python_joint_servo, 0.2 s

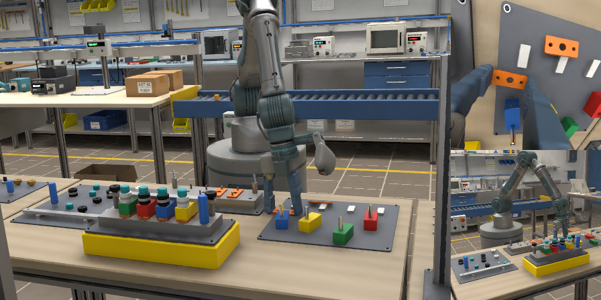R joints -16 32 113 15 32 19, 520 171 13, 4 15 -99, 27 95 16, 59. Torso joints 115. Base. Camera 1765 273 496, -95 -20 -25, -19 98 -6
arm.servo_j([-0.272, 0.550, 1.973, 0.262, 0.550, 0.326])
arm.gripper.move(0.059)
torso.move(0.115)
base.move(0.000, 0.000, 0.000)

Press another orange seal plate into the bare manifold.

arm.servo_j([-0.271, 0.548, 1.972, 0.261, 0.553, 0.328])
arm.gripper.move(0.050)
